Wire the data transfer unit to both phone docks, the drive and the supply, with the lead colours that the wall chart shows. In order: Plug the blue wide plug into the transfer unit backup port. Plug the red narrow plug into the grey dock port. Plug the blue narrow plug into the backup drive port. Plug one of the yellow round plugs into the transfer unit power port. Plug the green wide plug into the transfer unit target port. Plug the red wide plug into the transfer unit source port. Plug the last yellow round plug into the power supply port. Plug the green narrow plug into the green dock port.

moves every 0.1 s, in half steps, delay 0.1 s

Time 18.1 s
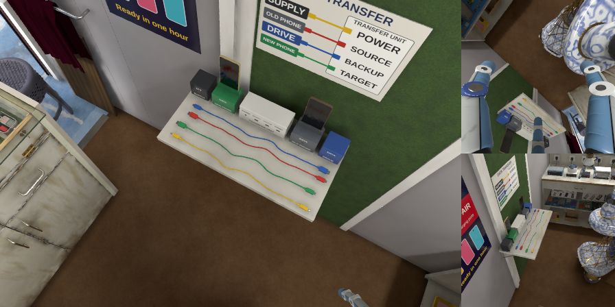C566 R565684240500600500401500517142t500418647i571541647m429541647e499633194

hold
B501503498
B505511493
B511521486
B517531480
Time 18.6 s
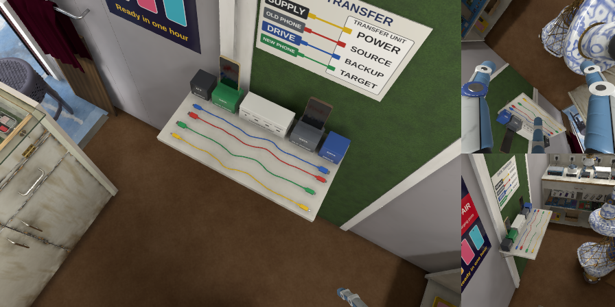C566 R564685241500600500402500518142t500418647i571541647m429541647e497633195

B522540474
B526547468
B529552464
B531556462
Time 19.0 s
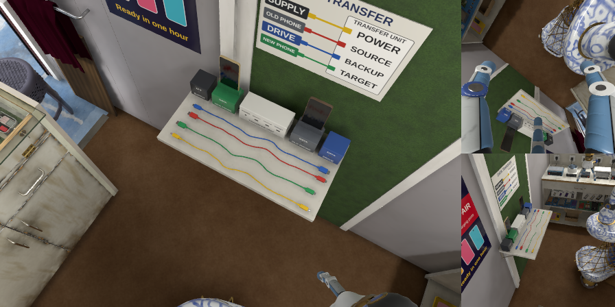C566 R554684248500600500403500525142t500418647i571541647m429541647e484633208

B532559461
B532560460
B531557462
B529552465
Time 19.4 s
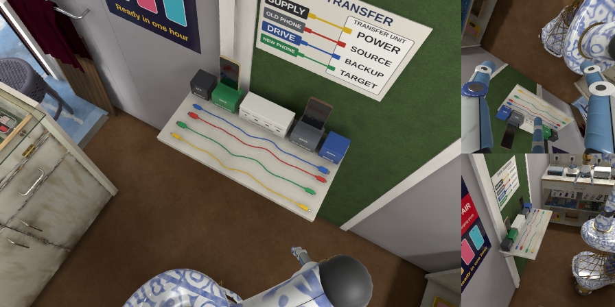C566 R537684261500600500407500537142t500418647i571541647m429541647e465633228

B525546469
B521539474
B516530480
B510520487
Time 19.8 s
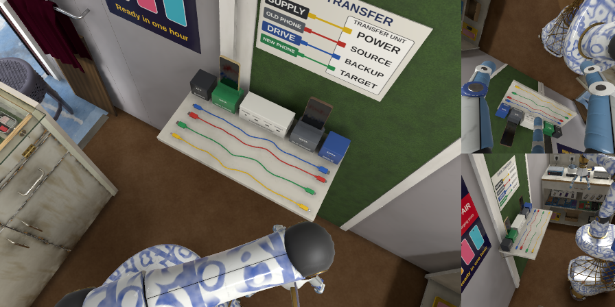C566 R527684272500600500411500545142t500418647i571541647m429541647e452633246

B504509494
hold
hold
hold
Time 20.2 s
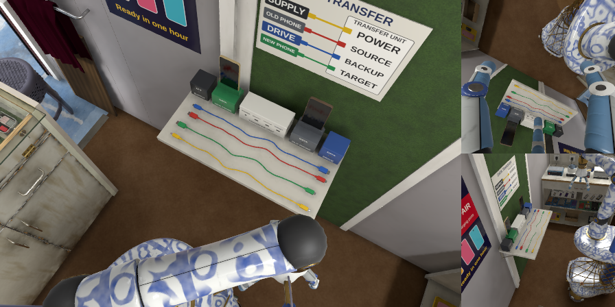C566 R526685273500600500412500547142t500418647i571541647m429541647e448633250

hold
hold
R512506526t500502500i498499500m502499500
R522512548t500508500i493496500m507496500
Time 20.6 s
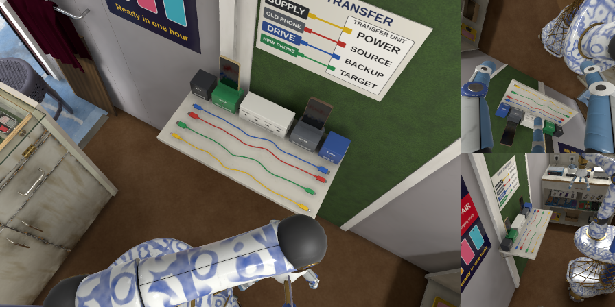C566 R526685274500600500412500547142t500418647i571541647m429541647e448633250

R518512538t500512500i490494500m510494500
Rt500511500i491495500m509495500
Rt500508500i491495500m509495500
R500498500t500506500i491495500m509495500
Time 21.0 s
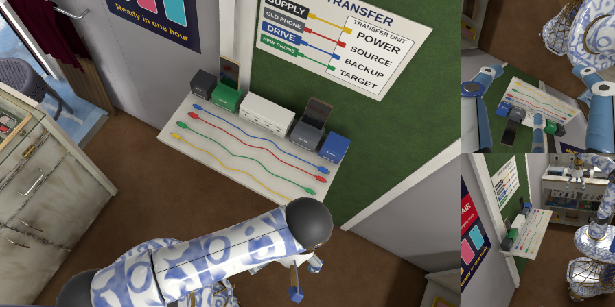C566 R529686280500600500412500547122t500431647i560534647m440534647e453633252

Rt500505500i491495500m509495500
Rt500505500i491495500m509495500
R502502503502502499500t500507500i491495500m509495500
R505504511503506498500t500508500i491495500m509494500
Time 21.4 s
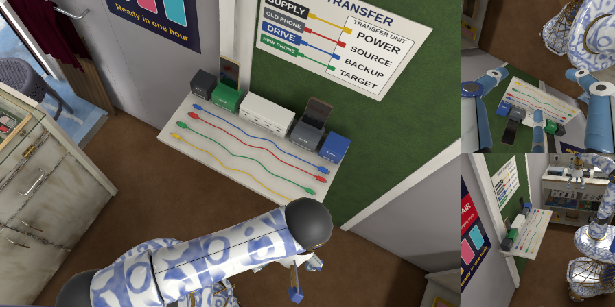C566 R529686280500600500412500547101t500438647i549528647m451528647e453633252

R508508519503512498500t500508500i490494500m510494500
R511510527505518497500t500508500i490494500m510494500
R514514536508522494500t500508500i490494500m510494500
R514516543512526492500t500508500i489494500m511494500
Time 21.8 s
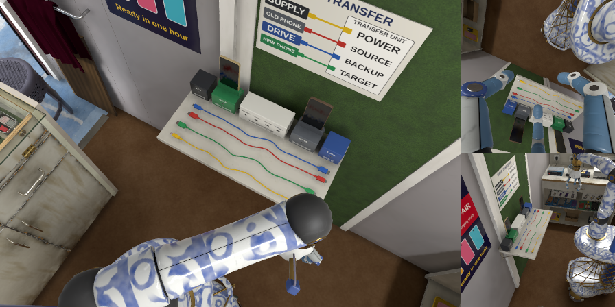C566 R531688285502600503417500556076t500449647i537522647m463521647e454633253

R516518549514532493500t500510500i489494500m511494500
R517520558517538493500t500512499i489493499m511494499
R520522566518542495500t500513499i495497499m505497499
R518522574524546496500t500513500i495497500m505497500
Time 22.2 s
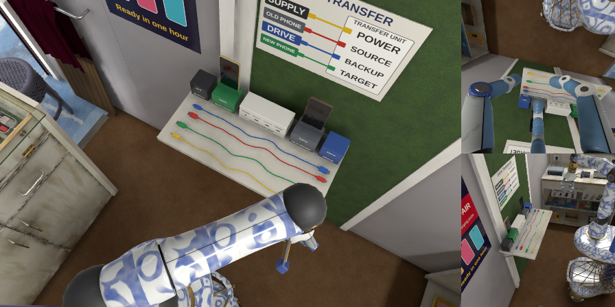C566 R534692295508599511430498572051t500460647i526515647m474515647e455633253

R517524580528552498500t500512500
R515524584532558501500t500506498i489494496m511494496e504500514
R514524589534562504500t500501500i499499500m501499500e506500516
R510522592539566508500t500501500
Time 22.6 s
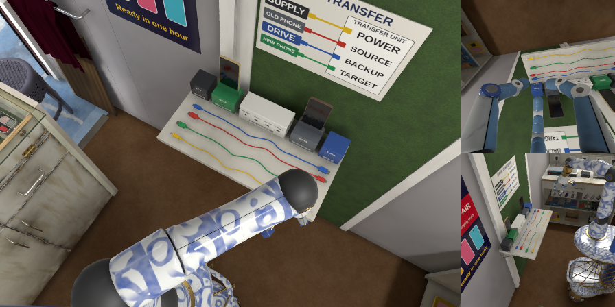C566 R539698314516595526467480592029t500474645i518510645m482510645e458633256

R507520594542568513500t500501501
R504518593547572519500
R503518594550574524500i501501500m499501500
R499516592553576529500
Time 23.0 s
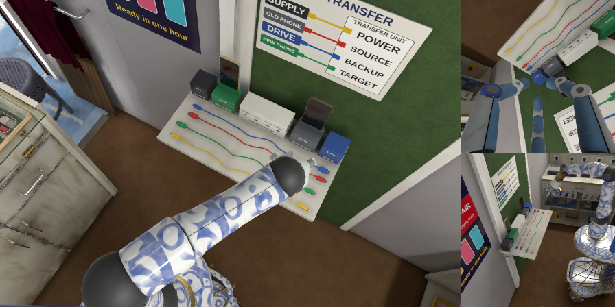C566 R540702334524587543519452586033t500475646i521512647m479512647e461633258

R497512589557578534500
R495508583558580541500
R493506577560580547500
R493504569562580550500
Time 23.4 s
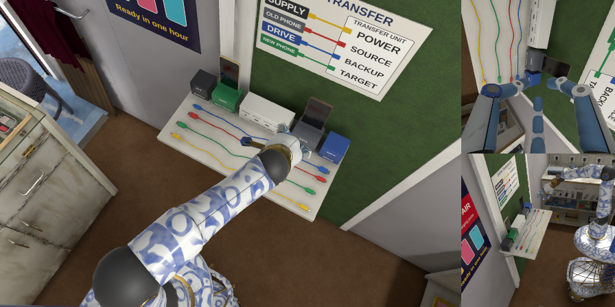C566 R540704353532574559572440536034t500475646i521512647m479512647e464633260

R492504560564578553500
R489502553566576557500e517502503
R491500544568574558500e520502501
R493498536571576563500e520502501
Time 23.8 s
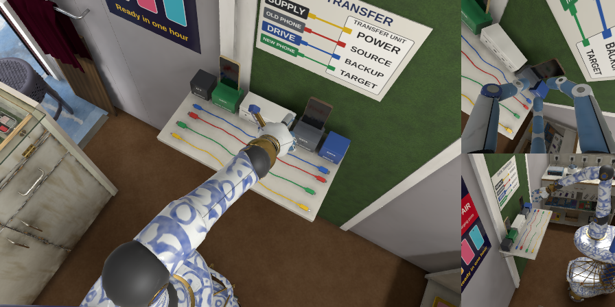C566 R538705364540561568591467476034t500475646i522512647m479512647e467633262

R492500527569572564500e519504504
R490496521573568562500e518502502
R492496510570566559500e518502502
R486488507573564555500e518504502
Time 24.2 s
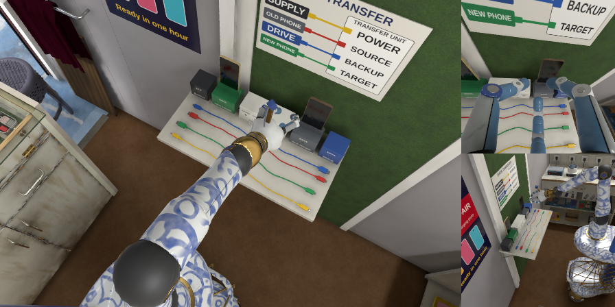C566 R537704370555545571559539429034t500475646i522512647m479512647e471634263

R478466510575560544500e520504501
R494442502562558524500e529506500
R526438481539558512500e548510500
R553460460528562517500e572518500
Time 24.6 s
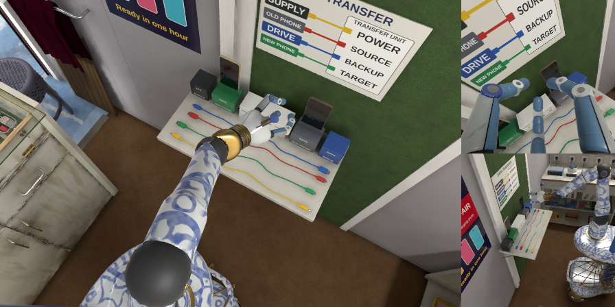C566 R536695370574530561514581443034t500475646i522512647m478512647e475635263

R563488451533564528500e592528504
R559512448538564532500e598538510
R550526445534562530500e591542514
R540534445528558527500e580544516
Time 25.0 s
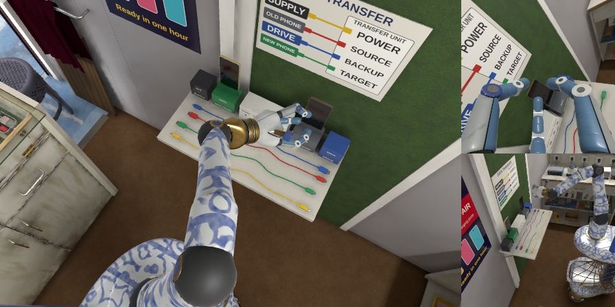C566 R548693359588536531474591467034t500475646i522512647m478512647e492640263

R529538447521554524500e572544517
R523540448514550522500e562544517
R515538454511544519500e554542517
R507534460508538516500e544538516
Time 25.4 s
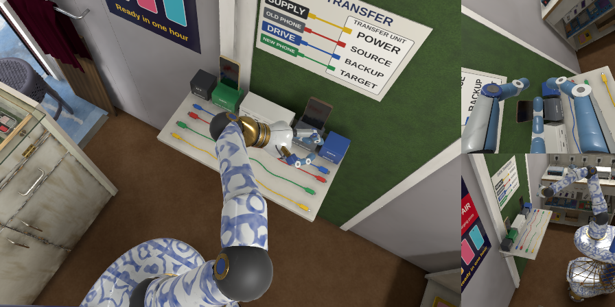C566 R553700348588548506453588492034t500475646i522512647m478512647e507649266

R504530466504532514500e536534514
R501524473501526512500e528528513
R501518480500520507500e519522511
R500514486501514504500e513514508
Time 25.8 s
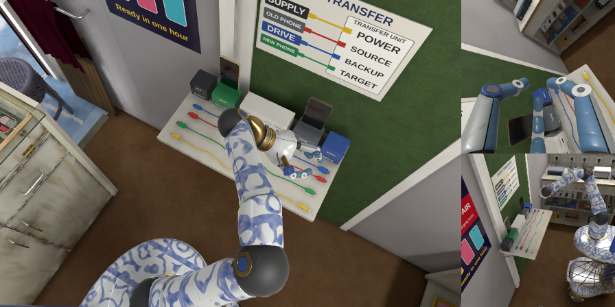C566 R554707339581557487443582510034t500475646i522512647m478512647e515656268

R500508493499508503500e508508504
R501502497
hold
hold
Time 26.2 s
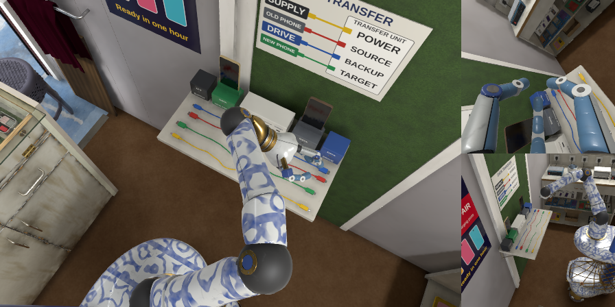C566 R554709338579559483443581512034t500475646i522512647m478512647e517658269

R509500518e493496514
R522500541e487498535
R539498573500498500500
R552498593
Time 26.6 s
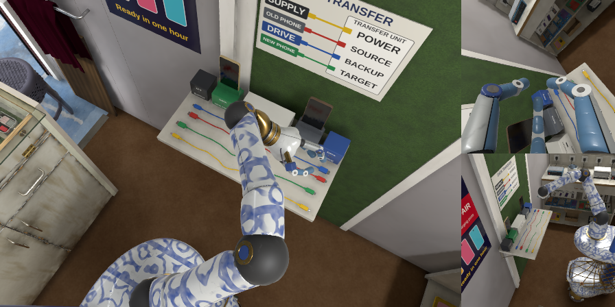C566 R557709343579559483443581512034t500475646i522512647m478512647e516658272

R547500582
R530500557
R515498526
hold
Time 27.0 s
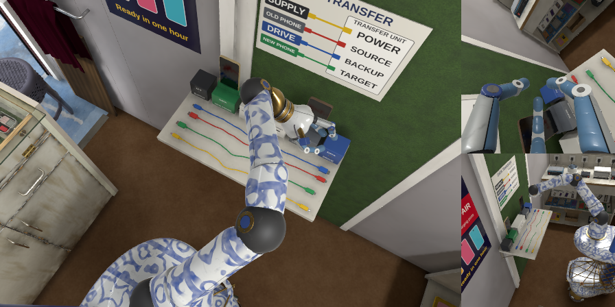C566 R565709358579559483442581512034t500475646i522512647m478512647e516665287

hold
R500500500
hold
hold
R500502500
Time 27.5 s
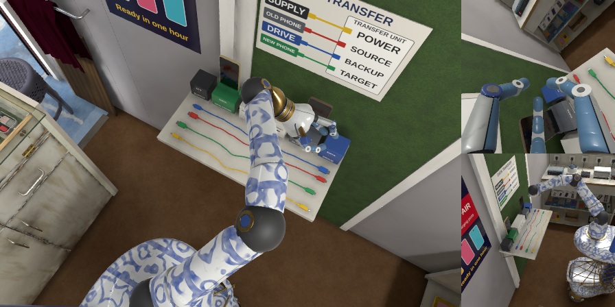C566 R566709359579559483442581512034t500475646i522512647m478512647e516665288

R500510500e503512498
R500522500e503526498
R500532500e502536499
R500540500e502540499
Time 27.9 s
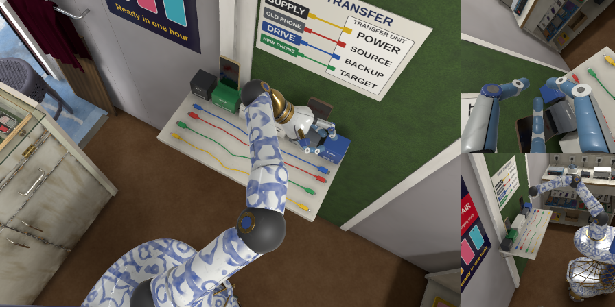C566 R566712359579559483442581512034t500475646i522512647m478512647e517668287

R500550500e502542499
R500550500e502542499
R498544501e502542499
R500536500e499538498
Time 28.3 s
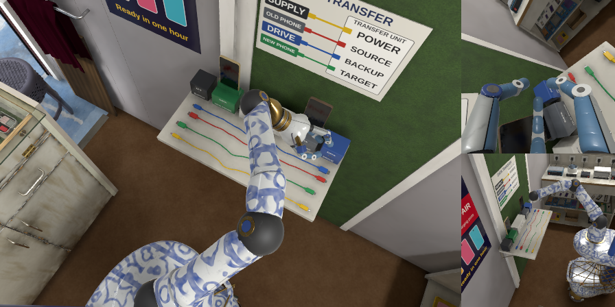C566 R566721359579559483443581512034t500475646i522512647m478512647e517677288

R500538500e499540498
R500542500e499542498
R500544500e502544499
R500540500e501540497
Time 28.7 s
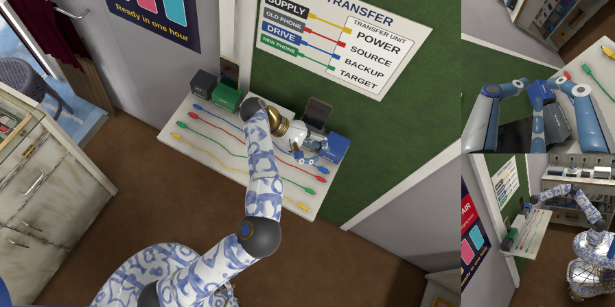C566 R566730359579559484442581512034t500475646i522512647m478512647e517685288

R500536500e499538498
R500538500e499540498
R500542500e501542497
R500542500e501542497
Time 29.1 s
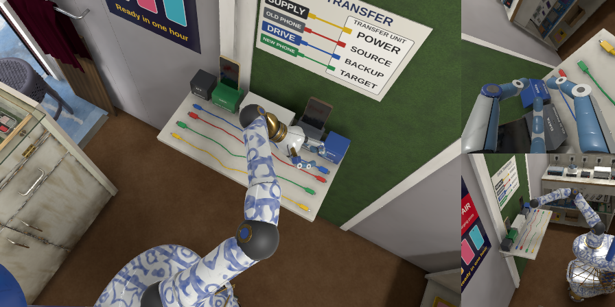C566 R566740359579559484442581512034t500475646i522512647m478512647e517694288

R500540500e499540498
R500540500e499542498
R500542500e501542497
R499538498e501540497
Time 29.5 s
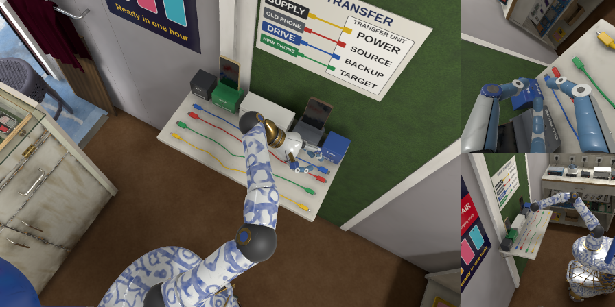C566 R566748359579559484442581512034t500475646i522512647m478512647e517703288

R500538500e499540498
R500534500e499540498
R500526500e497536499
R500514500e499522498
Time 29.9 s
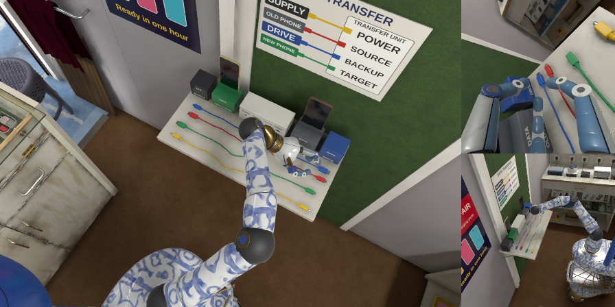C566 R566756359579559484442581512034t500475646i522512647m478512647e517712287

hold
hold
hold
hold
R529520512500496500500t500501499i498499499m502499499
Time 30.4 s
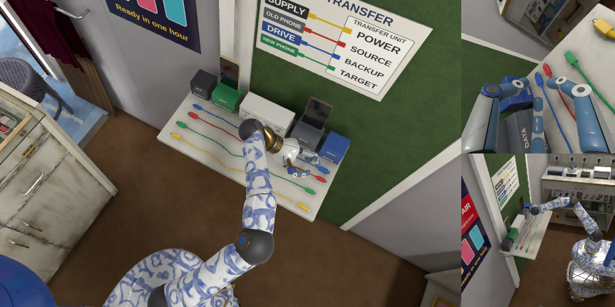C566 R566757359579559484442581512034t500475646i522512647m478512647e517714287

R556538523500494500500t500505498i493496497m507496497
R552542516t500502500i497499499m503498499
R527530504t500505498i493496497m507496497
R511522498t500509497i488493495m512493495
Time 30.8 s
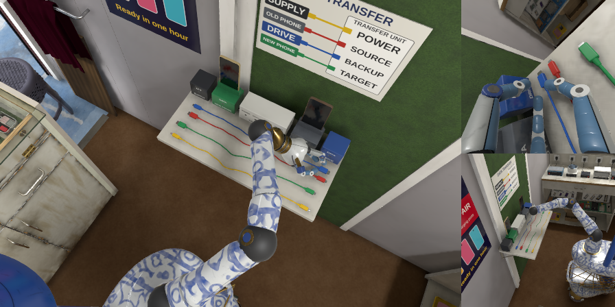C566 R574763362579559485442581510025t500478645i517510645m483510645e519719290

R504518499500498500500t500498501i504502502m496502502
R502510499
R500504500i512507505
R500504500i510507504
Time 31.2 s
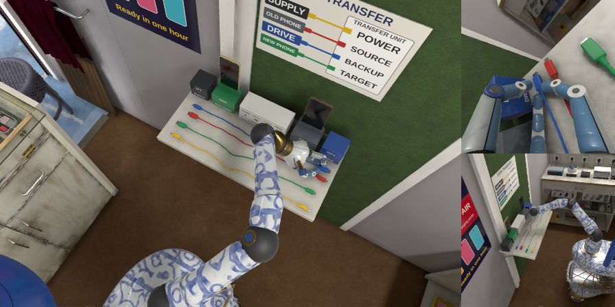C566 R575767362580559486442581510017t500481645i513507643m486508644e520720289

Ri509507503m496504502
Ri508508503m496505502
R504502499i507509502m495505502
R510496501i507509502m495506502
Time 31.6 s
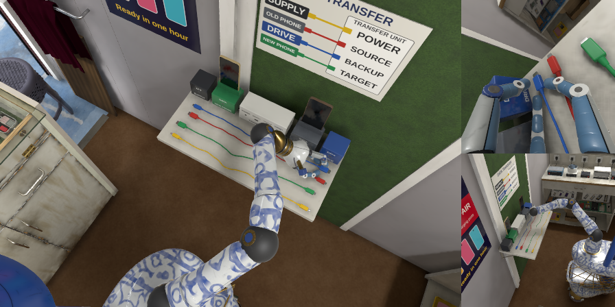C566 R575766362580559486442581510027t500477646i520509646m482509646e520720289

R513494498
R514498496m497504501
R513502494i503505501
R511502495i501503501m499501500
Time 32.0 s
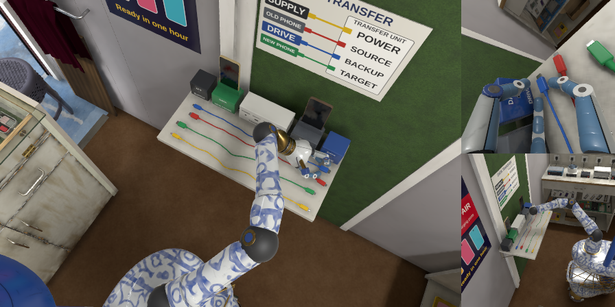C566 R577765362579559486442581510036t500477646i524514647m478514647e520720289

R507504496t500504500i496498500m505497500
R503510498i495497499m505496499
R502512499t500504500i494496499m505496499
R502510499t500504500i494498499m505497499
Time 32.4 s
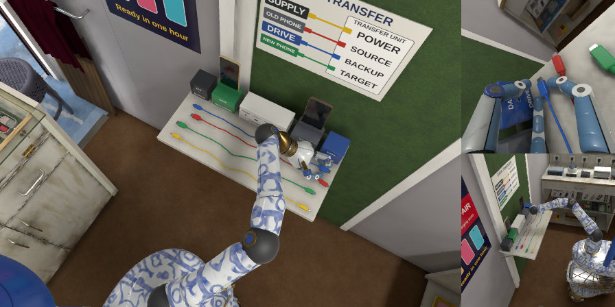C566 R578766361580559486442581510030t500480646i522512647m480512647e521720289

R502508496t500504500i495499500m505498500
R501508494t500504500i495500500
R501508494t500504500i496500500m504499500
R501508494t500504500i500503500m500502500
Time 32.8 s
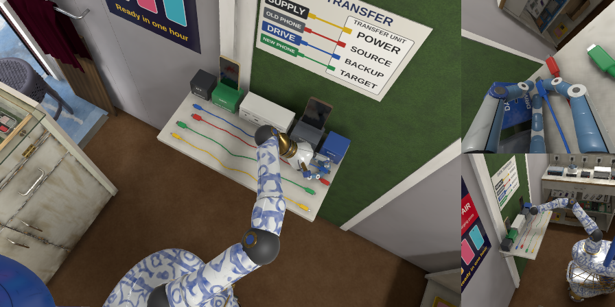C566 R578767360580559486442581510019t500484646i517507646m484507646e521720288

R502508496t500504500
Rt500504500
R503508498t500504500
Rt500504500
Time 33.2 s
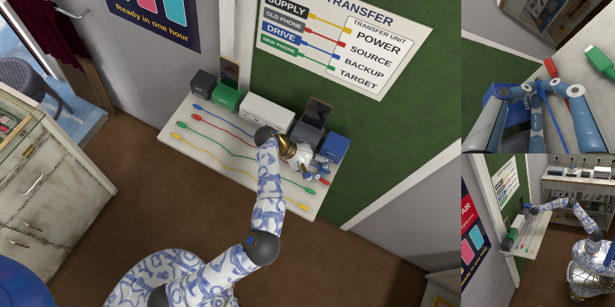C566 R578767360580559486442581510014t500489646i515505645m483506646e521720288

Rt500504500
Rt500504501
Rt500504500
Rt500501499i501504501m502503500
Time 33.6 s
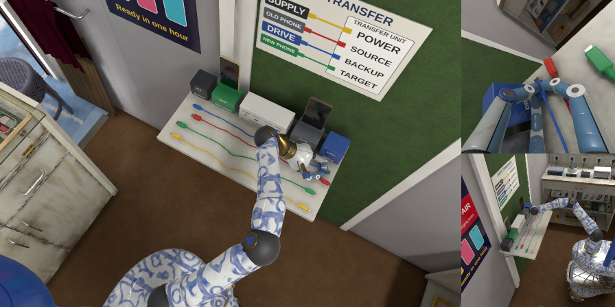C566 R578767360580559486442581510010t500494647i515505645m483505646e521720288

Rt500505497i495500499m508500498
Rt500510495i489497496m514496495
Rt500512493i486495493m517494492
R503500498
